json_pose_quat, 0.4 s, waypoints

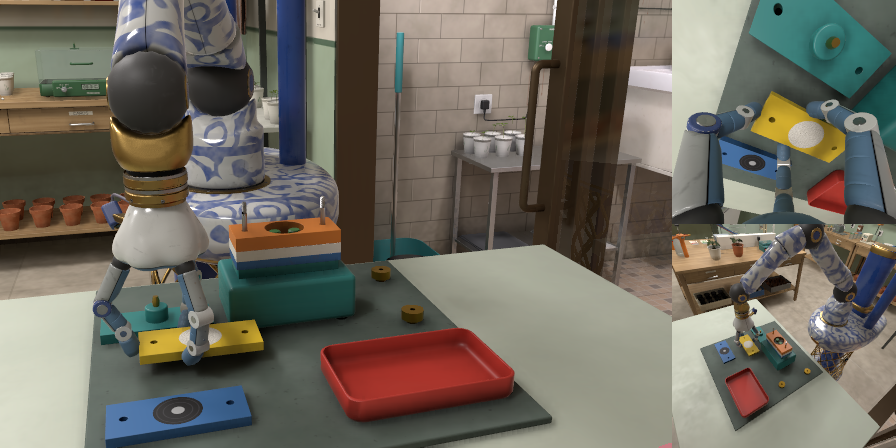R 547 -131 37, 0 1 -100, 1 100 1, 57, tips 0 -36 146, 32 19 146, -32 18 146. Base. Camera 1204 -159 365, -91 29 -30, 30 95 1
{"arm": {"position": [0.547, -0.131, 0.037], "rotation": [0.000, 0.007, 1.000, 0.004], "gripper": 0.057, "thumb": [0.000, -0.036, 0.146], "index": [0.032, 0.019, 0.146], "middle": [-0.032, 0.018, 0.146]}, "base": [0.000, 0.000, 0.000]}

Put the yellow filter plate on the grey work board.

{"arm": {"position": [0.547, -0.131, 0.021], "rotation": [0.001, 0.005, 1.000, 0.004], "gripper": 0.043, "thumb": [0.000, -0.024, 0.143], "index": [0.016, 0.011, 0.141], "middle": [-0.017, 0.009, 0.141]}}
